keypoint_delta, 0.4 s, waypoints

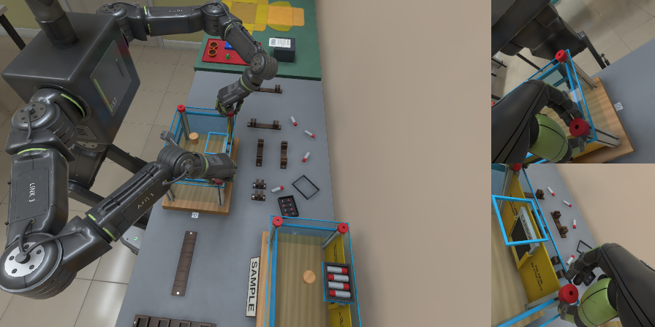R -62 679 396, 1 100 1, 82 -1 57, 31, tips 15 24 124, 24 70 125, 7 70 125, -10 41 65, -21 38 59. L -37 679 670, 1 100 -1, 100 -1 2, 19, tips 15 -28 124, 23 -64 125, 6 -61 125, -10 -43 56, -22 -42 51. Base. Camera 892, 2 83 55, 100 -3 0

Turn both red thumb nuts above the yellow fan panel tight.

R501500500504499503496499498t500499500i500495500m500496500r500500499l500500500 L500500500485500500515500501t503481494i499511496m500509496r500501500l501501501 B500500500
